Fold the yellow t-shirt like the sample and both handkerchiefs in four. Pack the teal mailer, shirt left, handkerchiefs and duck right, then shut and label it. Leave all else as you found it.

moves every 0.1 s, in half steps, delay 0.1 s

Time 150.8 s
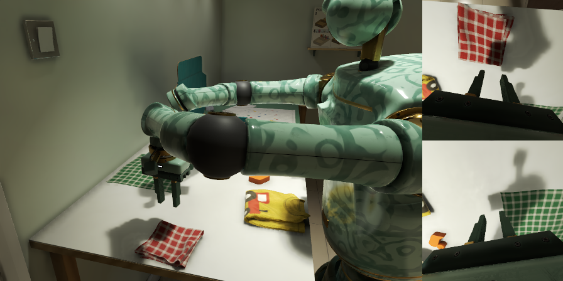C521 R478605449500600500401500514029e527556503 L472606408501600500405501531032e504540343

R487506480500496503500 L499498518498470501500
R490504483 L499498516498474501500
R492502486500498500500 L500498510500480500500
R494502492 L499500506500486500500
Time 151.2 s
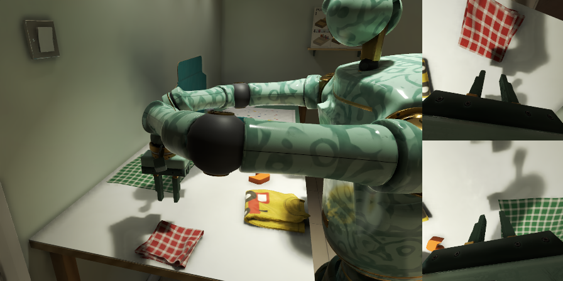C521 R476606446500600500401500512029e525557499 L472606410501600500401501515032e504541346

R496500495 L501500504500492500497
L500498503500496500497
L501498502
hold
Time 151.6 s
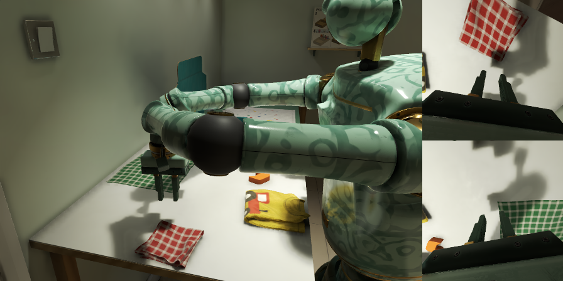C521 R475606446500600500401500512029e525557498 L472606411501600500401501511029e504541347

hold
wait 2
B500496495
B499486481
B498473464
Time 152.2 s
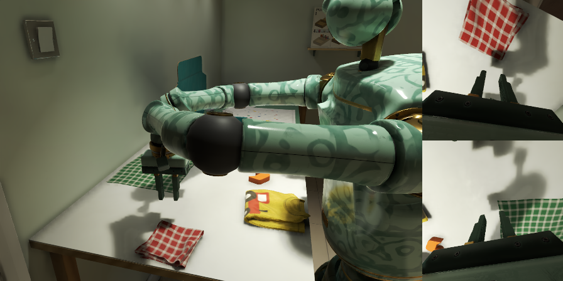C521 R477606450500600501401500514029e527557503 L472606416501600500401501513029e503541352

B497466454
B497468456
B498478469
hold
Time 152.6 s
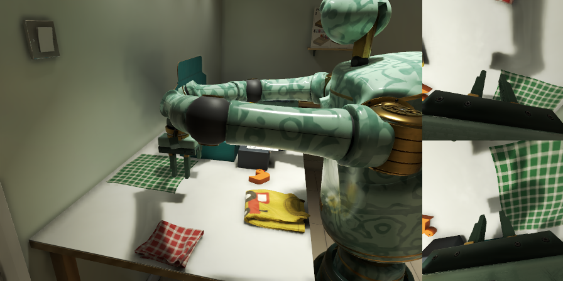C521 R486606480500600500403500525029e542557525 L478606446501600499403501525029e501541378

hold
hold
hold
hold
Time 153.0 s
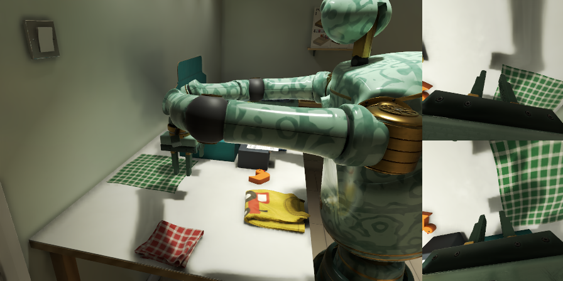C521 R486606480500600500403500526029e543557525 L478606446501600500403501525029e500541379

hold
hold
hold
hold
R497502502 L496500501
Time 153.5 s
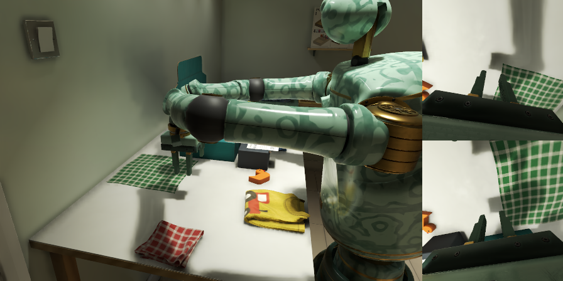C521 R486606480500600500403500526029e543557525 L478606446501600500403501525029e500541379

R492504506500500500495 L490504503
R484510509 L482512506
R478516514500500500495 L474516509
R473524518 L470522510501500502500
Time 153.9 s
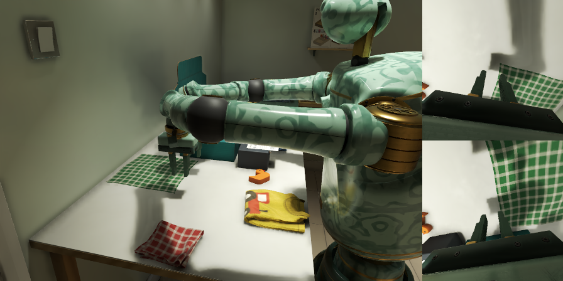C521 R483608482500600500403500526019e542558524 L474608447501600500403501525029e501543381

R473528518501498502496 L470528510
R475530516 L470530507
R478530514 L475530506500498503500
R484532512 L479532506
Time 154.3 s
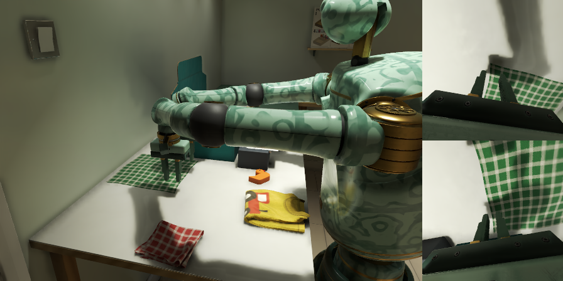C521 R477616486501600500403500525015e541562520 L467616449500600500403500525029e502547387

R487530510498500501497 L483532508501500502500
R490522507 L488524504
R495514504 L494514502
R498504501501500502500
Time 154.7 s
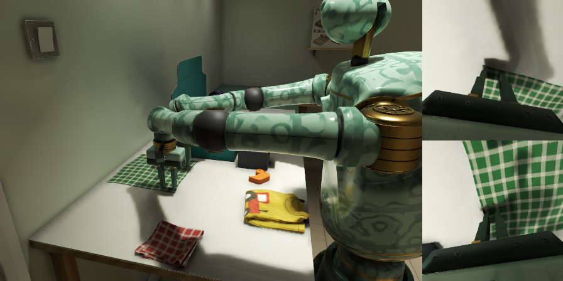C521 R475620487500600500403500525012e541565519 L465621450500600500403500525029e503551390

R500500500
hold
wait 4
L501498502
hold
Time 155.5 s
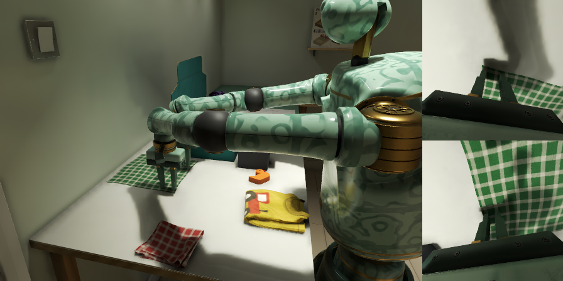C521 R475620487500600500403500525012e541565519 L465620450500600500403500525029e503551390

hold
hold
R502504499 L502504499
R502512499 L503514500
L503518500
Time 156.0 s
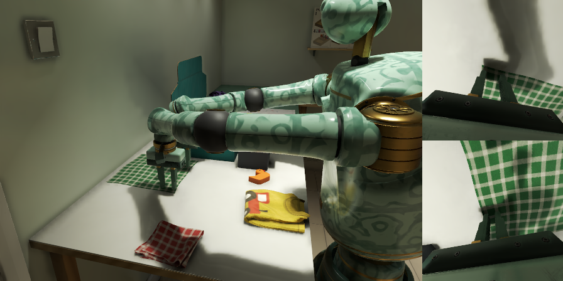C521 R475622487500600500403500525012e541566518 L465622450500600500403500525029e503552391

L503514500
L502508499
hold
R500502500
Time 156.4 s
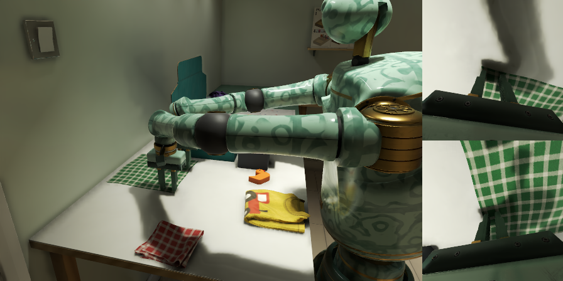C521 R475622487500600500403500525012e541566518 L465623451499600500403499525029e504553391

L502506499
hold
R500500497 L503504498
R504502495 L505504494
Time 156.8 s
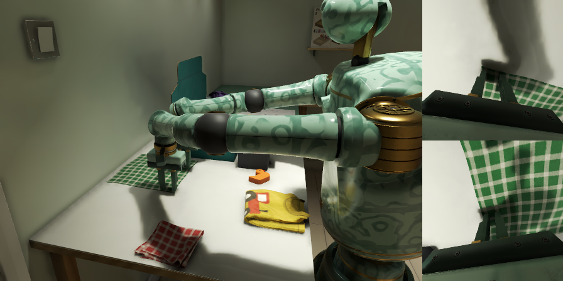C521 R475622487500600500403500525012e541566518 L465623451499600500403499525029e503553391

R507502490 L509504488
R509500486 L511504484
R511500482 L513504480
R513500480 L515504476
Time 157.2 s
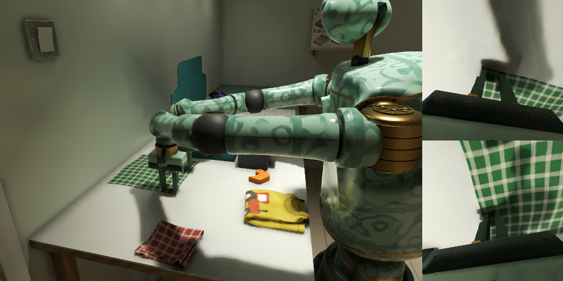C521 R477623484500600500403500525012e541567518 L467623448499600500403499525029e502552386

R514500479 L515504474
R516502478 L516504475
R513502478 L516504475
R514502479 L516504475
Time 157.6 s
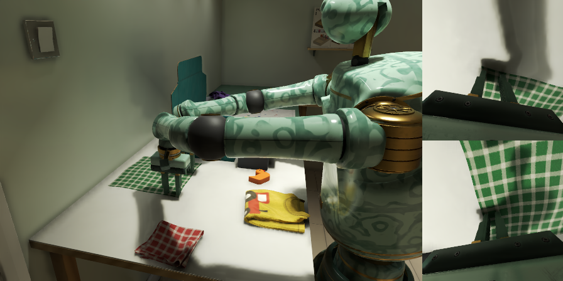C521 R480623479500600500403500525012e541567519 L470623443499600501403499525029e501551380

R515502476 L515504474
R516502478 L515504474
R513502478 L514504475
R511502482 L513504478
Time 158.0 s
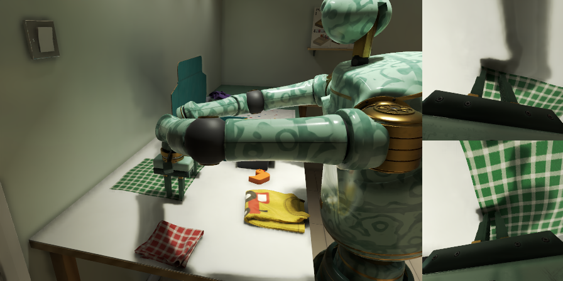C521 R483623475500600500403500525012e541568518 L472623439499600501403499525029e500551373

R511502484 L511504482
R509502488 L509506486
R505502494 L507506490
R502502496
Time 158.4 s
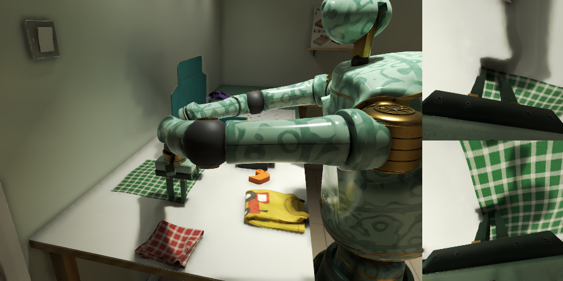C521 R484623473500600500403500525012e541568518 L474623436499600501403499525029e500550370

R502502499
L502504496
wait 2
R501498502
R501492502
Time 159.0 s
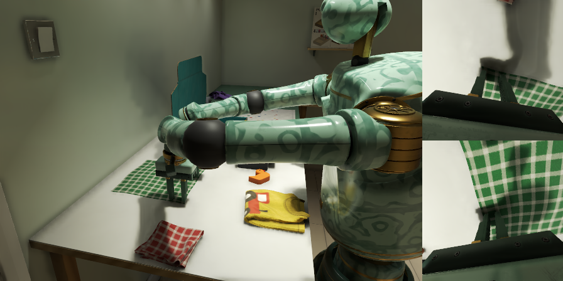C521 R485623473500600500403500525012e541568518 L474623436499600501403499525029e500550370

R501484504
R502480509500500500506
R505484516
R506492525499500498506
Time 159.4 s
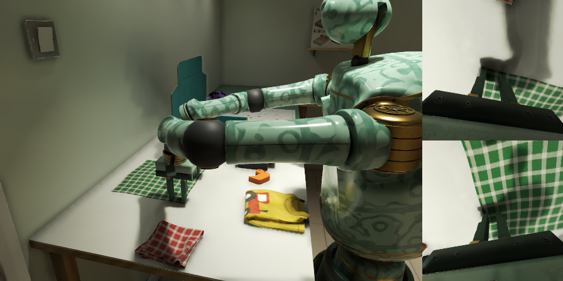C521 R485620475500600500403500525018e542566520 L474623436500600501403499525029e500550370

R508496531
R509498536500500500505
R510498537
R509500536
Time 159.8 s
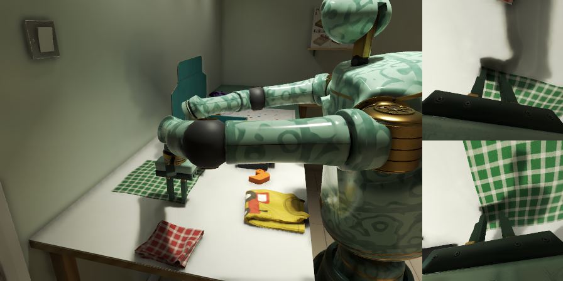C521 R487619483500600500403500525028e545565526 L474623436500600501403499525029e500550370

R506504528
R504508522
R502508513
R503506508500500500503
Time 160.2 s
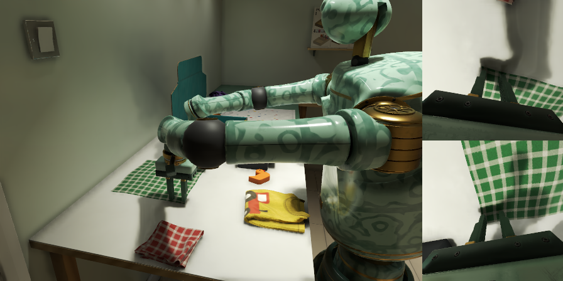C521 R488621487500600500403500525028e547566528 L474623436500600501403499525029e500550370

hold
hold
R500500500
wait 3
R500502500
R500508500
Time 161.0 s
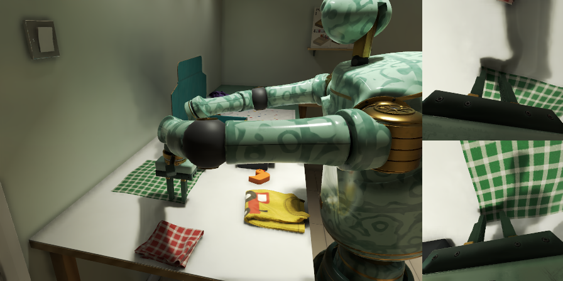C521 R488621487500600500403500525031e548567529 L474623436500600501403499525029e500550370

R500510500 L500506497
R500508500 L500508497
hold
R500502500
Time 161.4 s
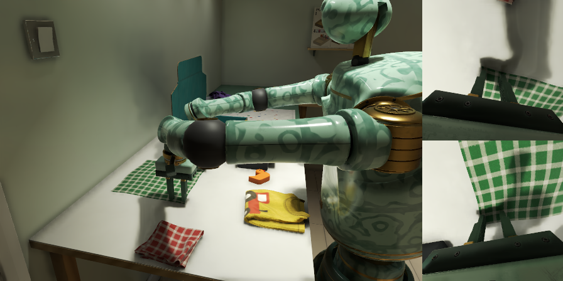C521 R488623487500600500403500525031e548568528 L474623436499600501403499525029e500550370

R500504500500500500497
hold
hold
R500506500 L502510496
R500506500500500500497 L500510497499500498496
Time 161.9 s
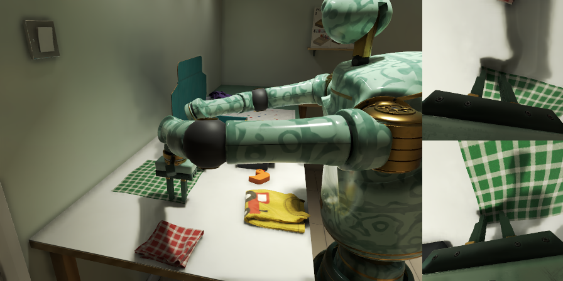C521 R488623487500600500403500525028e548568528 L474623436499600501403499525029e500550370

R498506501 L499508498
R496506501500500500496 L497508500499500498496
R496506501 L496510498
R496506501500500500496 L496510498500500500496
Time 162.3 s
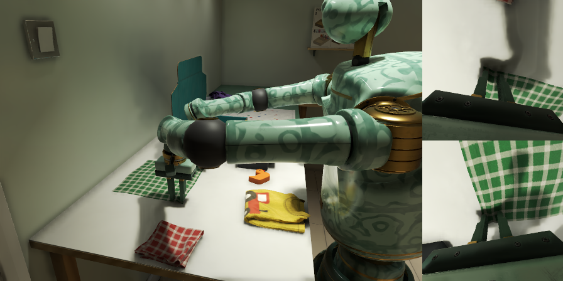C521 R487623487500600500403500525021e547568528 L474623436500600500403500525021e500550371

R494506502 L494510499
R494506502502500499496 L494508499499500498497
R494506502
R495506504500500500497 L496510501500500500496
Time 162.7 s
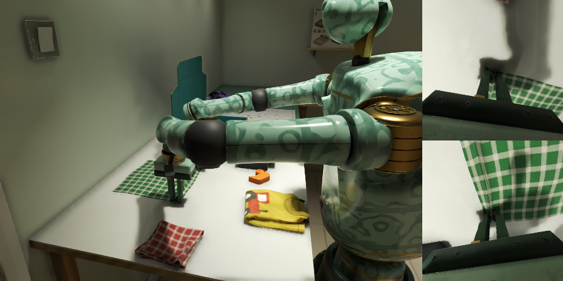C521 R486623488500600500403500525014e547568527 L473623436500600500403500525014e500550371

R495506504 L496510501
R497506502500500500497 L496508501499500498497
R496506501 L494508499
R496506501500500500497 L496508498
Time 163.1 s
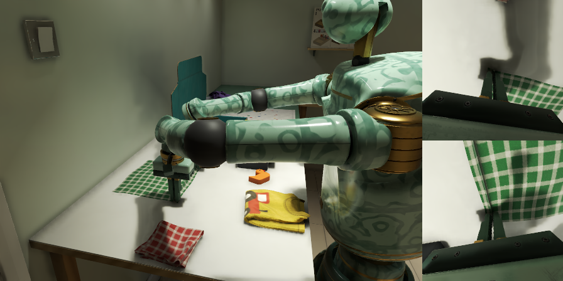C521 R486623488500600500403500525006e547568527 L472623437500600500403500525004e500550372

R496506501 L496510498
R497506502 L496510498500500500495
hold
L499508498
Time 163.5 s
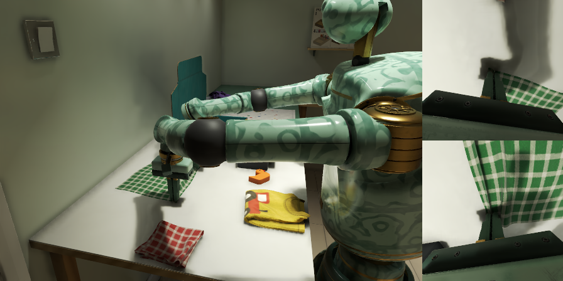C521 R485623488500600499403500525002e546568527 L471623437500600500403500525002e500550372

hold
R498508501
L499510498
hold
R501506502
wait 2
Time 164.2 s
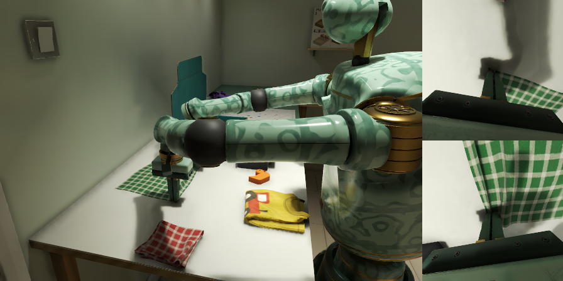C521 R485623488500600499403500525002e546568527 L471623437500600500403500525002e500550372

hold
R500502500 L499502498
R500496500 L499496496
R502486496502500499500 L501486494
R505478494 L507478492
R509478488502500499500 L510478487
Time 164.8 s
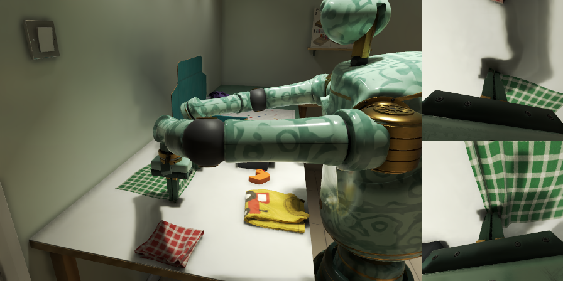C521 R485620487500600500403500524002e546566527 L472620436500600500403500525002e499549371

R511482484 L512482483
R518488474 L518486474
R528490467 L526490465
R534492462 L533492460
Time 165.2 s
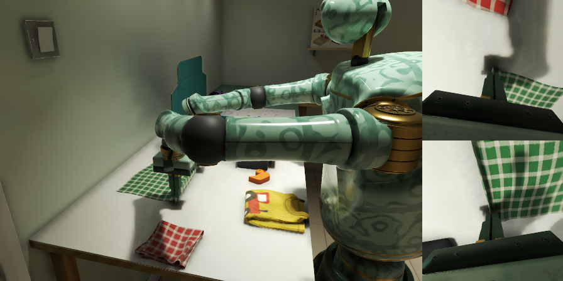C521 R488618483500600500403500525002e546564527 L474618432500600500403500525002e499546364

R537492462 L536492461
R538492467 L538492467
R539490476 L540490473
R540486480 L539486478
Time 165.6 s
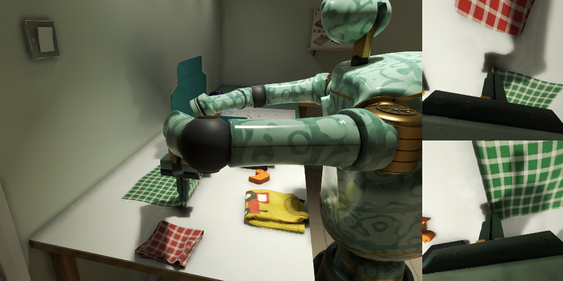C521 R496616475500600500403500525002e546563528 L483616424500600500403499525002e500545355

R540482483 L538482481
R539480486 L540478483
R540480487 L541476484
R542478489 L540476487
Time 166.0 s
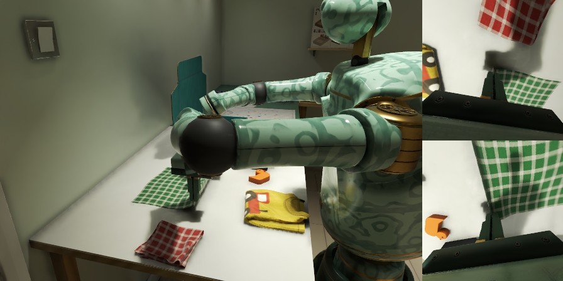C521 R504612472500600500403500525002e547560530 L491612420500600501403499525002e501542350

R542476489500502497500 L540478487
R542478489 L540478487
R540478490 L540478487
R541478492 L542480489
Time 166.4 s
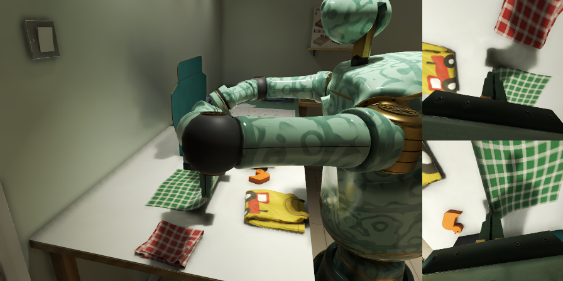C521 R512608469501600500403501525002e548555532 L498608418500600501403499525002e502540346

R541478492500500500500 L542480489
R541480492 L542478489
R540480490e502486503 L540478487
R538480491e501486502 L539480488
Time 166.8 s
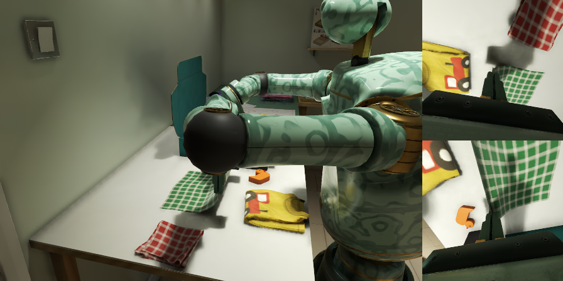C521 R520603467500600500403500525002e549552534 L507603416500600501403499525002e503538344

R537482492e501484502 L534482492
R531484494e501484502 L528486491
R522488496 L522488493
R515492496 L516492495
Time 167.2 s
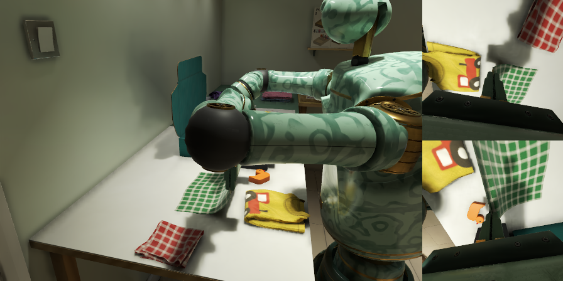C521 R527600466500600500403500525002e549549535 L513600414500600501403500525002e504537342

R510496500 L510496497
R506498501
hold
hold
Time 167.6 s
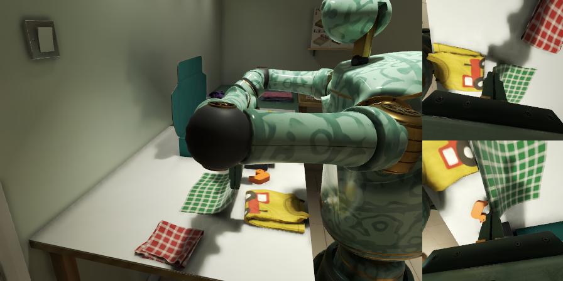C521 R529599465500600500403501525002e549548535 L515599414500600501403500525002e504536342

hold
R497498502502500499500 L496500501497500500500
R492498503500500497500 L491500502498500497500
R484500505499500496500 L485500504499500496500
R478502507500500493500 L480500507498500494500
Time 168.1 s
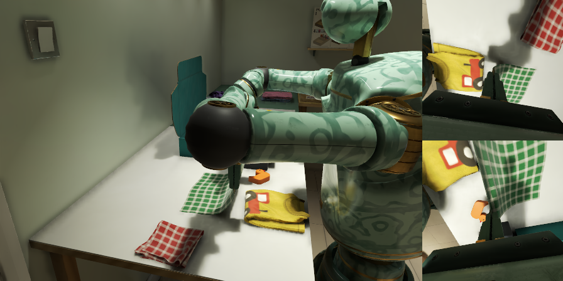C521 R527599466502600499403502525002e549548535 L514599414502600500403502525002e504536343

R470502510498500491500 L470502510496500491500
R464504512497500490500 L464504512496500488500
R460506513498500487500 L462506513496500488500
R458508514496500485500 L460508513495500486500
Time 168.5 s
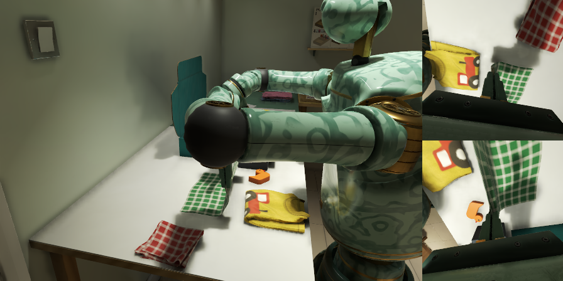C521 R521600468509600498404509525002e548549533 L508600416509600497404509525002e503537346

R460512513496500485500 L460514513496502485500
R461518512496500485500 L462518513496500485500
R463524510496500485500 L464524512496500485500
R466528511498500487500 L464528512496500485500
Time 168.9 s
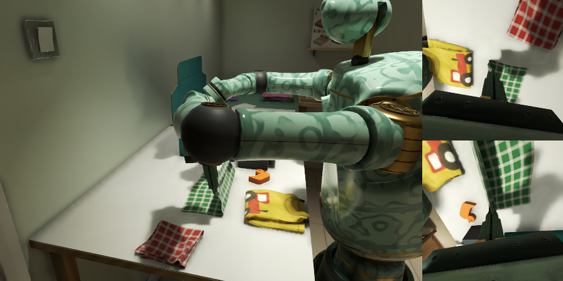C521 R513603470521598495405521524002e545552530 L499603419520598494405521524002e501539353

R467530510498500487500 L466530511498500487500
R467532510496500488500 L469532508496500488500
R470534507496500488500 L472534509496500488500
R472536509497500490500 L472536509496500488500
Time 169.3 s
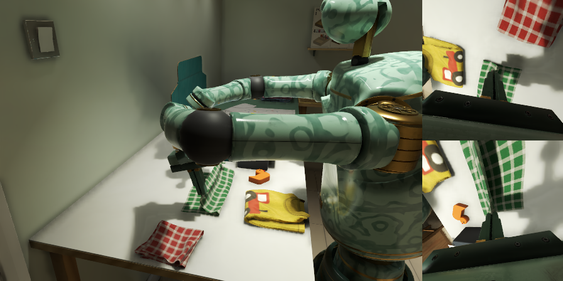C521 R506610472531595492408532524002e542557524 L492610421530595491408532524002e500544360

R473534508497500490500 L475536506497500490500
R478534504498500491500 L478536507498500491500
R482530503500500493500 L484530505500500493500
R487524502499500496500 L488524504498500494500
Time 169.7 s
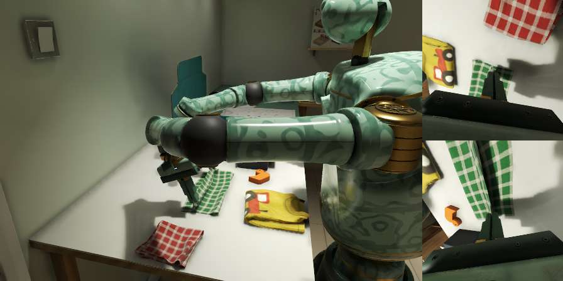C521 R500618474539591491411540523002e539561518 L487618423539591489412540523002e499549368

R491514502498500497500 L492516503499500496500
R496508501499500498500 L497510502
R498504501
hold
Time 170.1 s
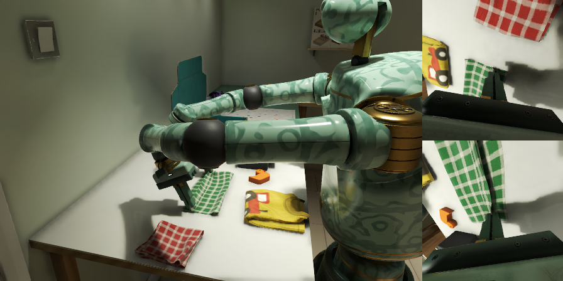C521 R498621474541591490412542522002e539562515 L485620423541591489412542523002e500550370

hold
hold
L500498500
hold
hold
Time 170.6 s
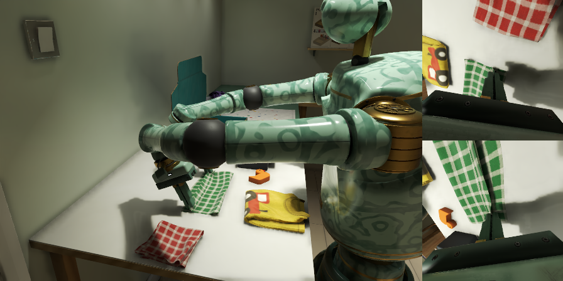C521 R498621474541591490412542522002e539563515 L485620424541591489412542523002e500550371

hold
R502498499500500500515 L504502499500500500514
R502496499500502500516 L503502500500498500516
R498494501501502504500 L498500501502498506500
R494492502503500510500 L493494500504500512500
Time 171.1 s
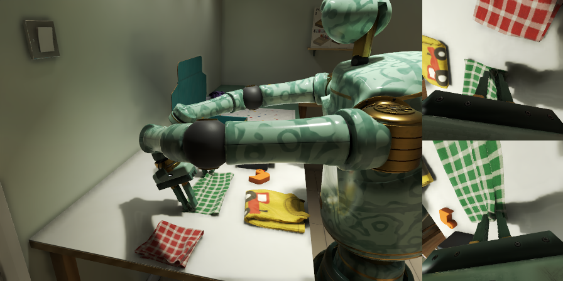C521 R498620474540591490412541523018e539562516 L485621424540591489412541522018e500550370

R490488503503500518500 L490486503505500516500
R488484501504500522500 L488482504506500521500
R490478503506500525500 L490476503506500525500
R494470499508498527496 L494470502508500527496
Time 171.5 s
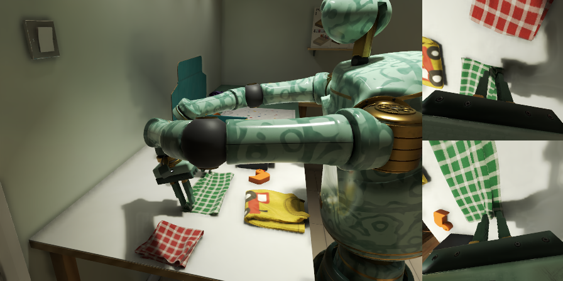C521 R495616475523597494406524525018e541561521 L482617424523597494406524524018e499547365

R504468492508498527500 L506468505508500527500
R514472482506500528496 L520470510506500528492
R524486472506500525500 L534484512505500526500
R532498469504500522500 L541498512505500524500
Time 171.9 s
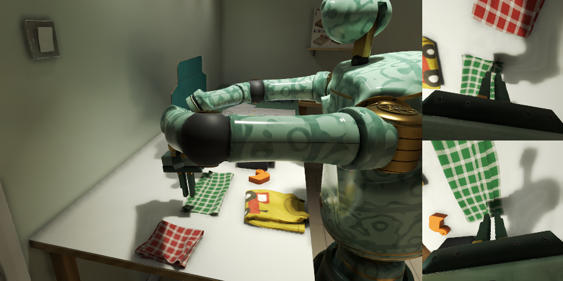C521 R498612472506600499403506525010e544558526 L486612426506600498403506525010e500543358

R532514469505500516500 L543512510506500518500
R528522474504500512500 L539520508504500512500
R518516484 L524514505
R508506494500500503503 L510506503501500502503
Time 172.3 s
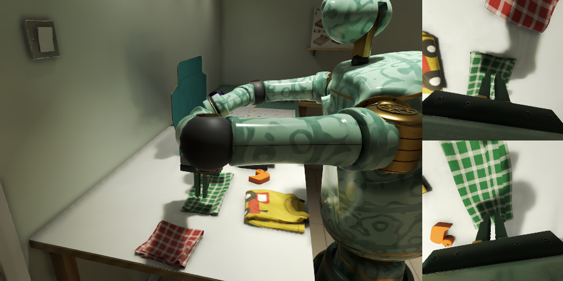C521 R503615466496600501403496525010e544560527 L493615428496600501403496525010e500545357

L503500500500500500503
R502498499500500500496 L502500499500500500497
hold
hold
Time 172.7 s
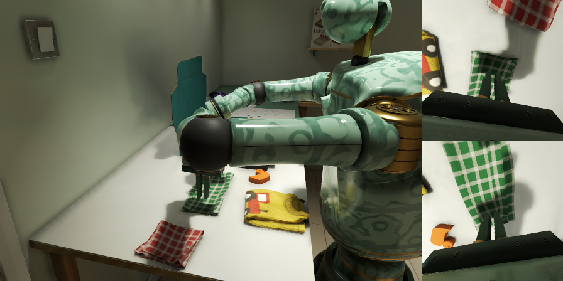C521 R503615466496600501403496525008e544560527 L493615428496600501403495525009e500545357

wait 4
L499500498
hold
hold
hold
R504512502500498500500 L502510499
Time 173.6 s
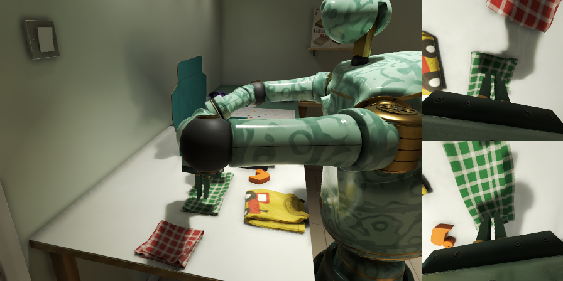C521 R503615466496600501403496525008e544560527 L493616428496600501403496525009e500545357

R506526505 L500522500
R506530505 L499526498499500498500
R506524505 L499520498
R505512504 L499512498
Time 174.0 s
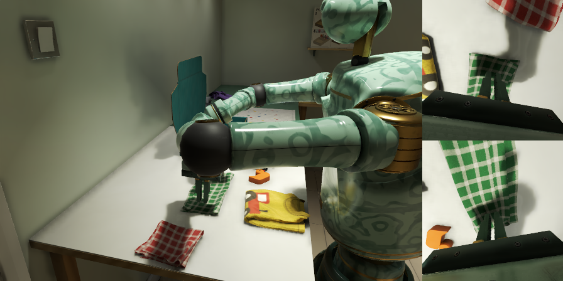C521 R504621467496600501403496525008e546564527 L493620428496600500403497525009e500548357

hold
hold
hold
R500502500 L502504499
R500508500 L502510499503500500500
